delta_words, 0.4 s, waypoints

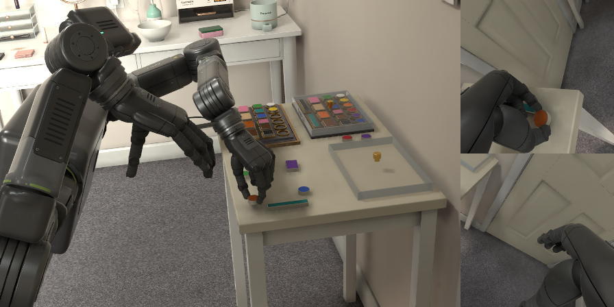R -129 422 835, 0 100 0, 100 0 2, 96, tips 15 -12 123, 21 106 124, 4 106 125, -13 107 122, -28 104 102. L -5 654 1129, 2 100 -1, -72 2 70, 10, tips 15 -29 124, 15 -65 125, 6 -43 71, -10 -40 63, -21 -40 57. Base. Camera 684, -4 44 90, 100 8 0

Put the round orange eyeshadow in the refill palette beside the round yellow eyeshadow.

R left 1 tipaway 0 L right 12 up 41 away 72 ccw 2 close 10t501492498i501508498m500500495r500499495l500500496 B500500500
